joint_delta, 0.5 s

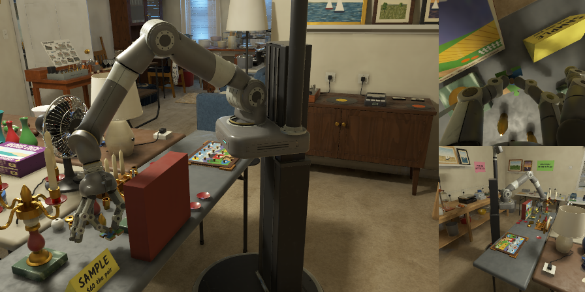R joints -17 51 -7 95 24 55 -57, 579 216 83, -17 34 -92, 91 42 -1, 8, tips 0 -17 176, 30 106 171, 0 14 177, -30 107 170. Torso joints 778. Base. Camera 480 1321 722, -22 -92 -34, -97 24 -2

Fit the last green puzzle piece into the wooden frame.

R570448476525432577402492t500502499i500500500m500495498r500498501 B500500500
